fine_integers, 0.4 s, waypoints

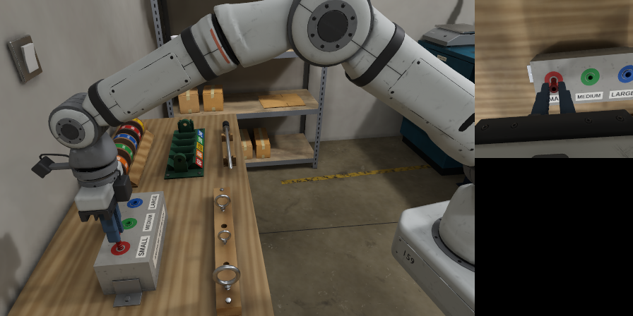R 712 -183 123, 0 0 -100, -17 -98 0, 14. Base. Camera 588 312 535, -20 -84 -50, -97 25 -4
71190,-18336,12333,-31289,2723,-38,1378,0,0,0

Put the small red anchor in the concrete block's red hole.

71239,-18354,9394,-31294,2725,-58,0,21,0,0
